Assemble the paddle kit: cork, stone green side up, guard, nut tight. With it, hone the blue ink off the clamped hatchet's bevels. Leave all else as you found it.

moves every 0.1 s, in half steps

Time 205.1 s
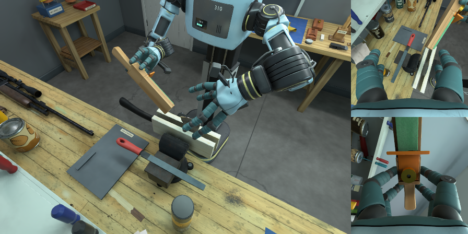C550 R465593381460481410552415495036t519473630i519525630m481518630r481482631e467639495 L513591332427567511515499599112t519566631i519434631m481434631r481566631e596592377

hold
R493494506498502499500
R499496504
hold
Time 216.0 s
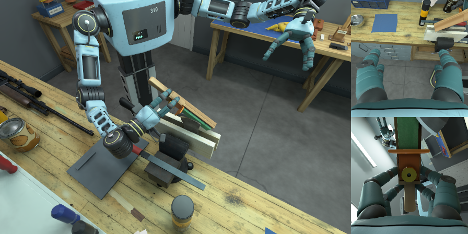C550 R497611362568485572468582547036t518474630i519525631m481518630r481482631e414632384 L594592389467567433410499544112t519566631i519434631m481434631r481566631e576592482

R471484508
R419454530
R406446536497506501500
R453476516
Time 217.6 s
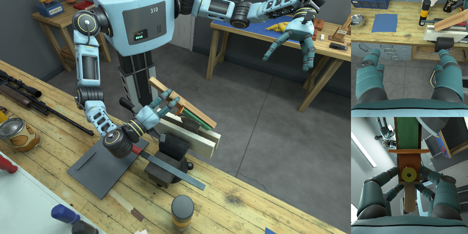C550 R497611362568485572467582547036t518474630i519525631m481518630r481482631e413631384 L594592389467567433410499544112t519566631i519434631m481434631r481566631e576592482

R470484510e473510513
R419454530e430520524
R406446536e424516523
R454476514
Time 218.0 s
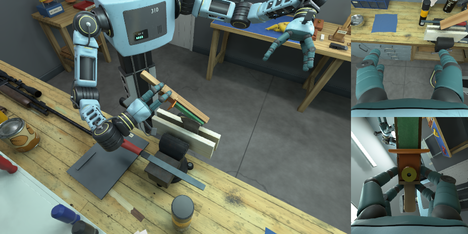C550 R487605366569486571468582547036t518474630i519525631m481518630r481482631e407633387 L594591389467567433410499544112t519566631i519434631m481434631r481566631e576592482

R519514486
R569546463
R582552457
R534522479
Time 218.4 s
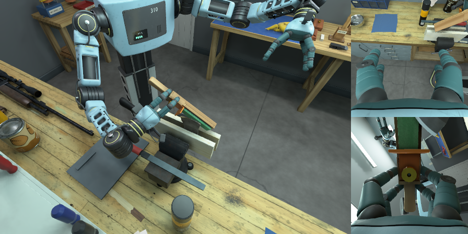C550 R497611362568485572468582548036t518474630i519525631m481518630r481482631e414631384 L594592389467567433410499544112t519566631i519434631m481434631r481566631e576592482

R471484508t501530488m499459472r499541474
R419454530
R406446536497506501500
R453476516
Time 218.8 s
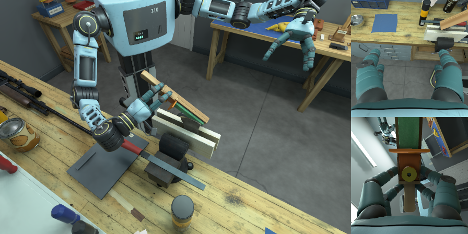C550 R487605366569486571468582547036t519474630i519526631m481518630r481482631e407633386 L594591389467567433410500544112t519566631i519434631m481434631r481566631e576592482

R518514488
R569546463
R582552457
R534522479
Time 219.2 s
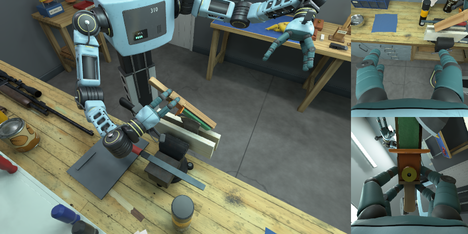C550 R497611362568485572468582548036t519474630i519526631m481518630r481482631e413631384 L594592389467567433410499544112t519566631i519434631m481434631r481566631e576592482

R470484510
R419454530e431520522
R404446535e426518524
R454476514
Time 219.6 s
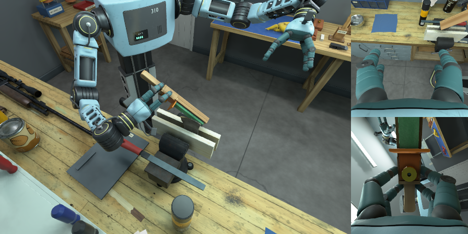C550 R487605366569486571468582548036t519474630i519526631m481518630r481482631e407633387 L594591389467567433410499544112t519566631i519434631m481434631r481566631e576592482

R513510488
R539526479
hold
hold
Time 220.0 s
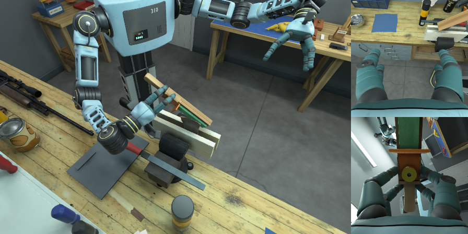C550 R492608364568486571467582548036t519474630i519526631m481518630r481482631e410633386 L594592389467567434410499544112t519566631i519434631m481434631r481566631e576592482

hold
hold
hold
R525518482
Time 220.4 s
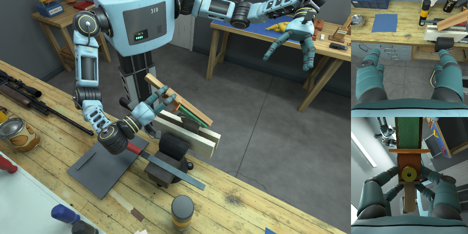C550 R492608364569486571468582547036t519474630i519526631m481518630r481482631e410633386 L594591389467567433410499544112t519566631i519434631m481434631r481566631e576592482

R546532471
R519516484
R469484507
R422456527
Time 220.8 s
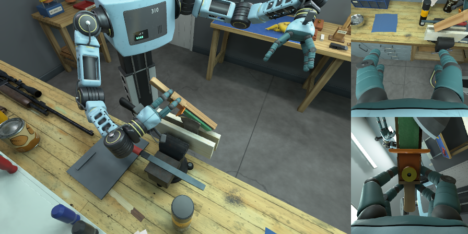C550 R495609363569486571467582548036t519474630i519526631m481518630r481482631e413632384 L595592389467567434410499544112t519566631i519434631m481434631r481566631e576592482

R409446534
R454474514
R516514487
R568544465
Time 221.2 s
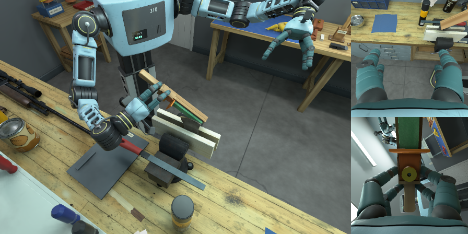C550 R489606365568486571468582547036t519474630i519526631m481518630r481482631e406633386 L593591390467567433410500544112t519566631i519434631m481434631r481566631e576592482

R582552457
R534522479
R471484508
R419454530e430518524
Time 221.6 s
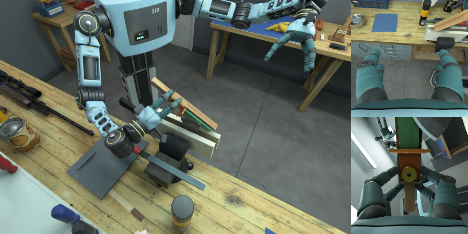C550 R495609363569486571467582548036t519474630i519526631m481518630r481482631e413631384 L595592389467567434410499544112t519566631i519434631m481434631r481566631e576592482

R404446535e425516526
R453476516
R518516488497504501500i500455473
R569546463
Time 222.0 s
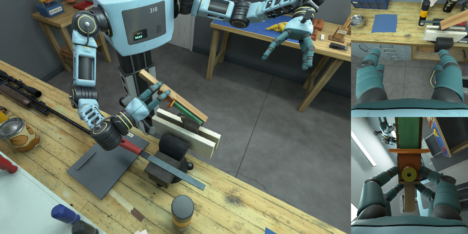C550 R489606365569486571468582547036t519474630i519526631m481518630r481482631e407633387 L593591390467567433410500544112t519566631i519434631m481434631r481566631e576592482

R582552457
R534522479
R471484508
R419454530
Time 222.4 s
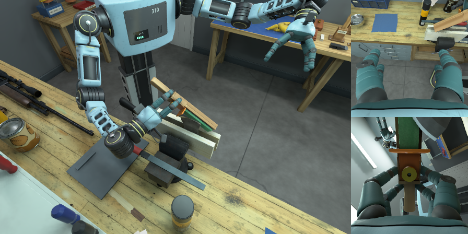C550 R495609363569486571467582548036t519474630i519526631m481518630r481482631e413632384 L595592389467567434410499544112t519566631i519434631m481434631r481566631e576592482

R404446535
R453476516
R517514485
R569544463
